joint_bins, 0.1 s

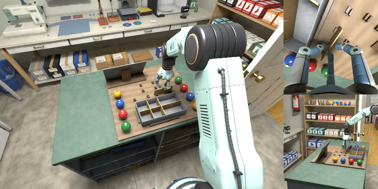R joints 12 39 83 1 52 -13, 554 -117 935, -1 0 -100, 100 1 -1, 27, tips 0 -21 146, 19 11 146, -19 11 146. Torso joints 289. Base. Camera 45 187 1536, 62 -19 -76, -30 -95 0

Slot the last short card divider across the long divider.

128 130 128 128 126 129 34 128 129 128 127 128 128 129 127 128 128 128 128 128
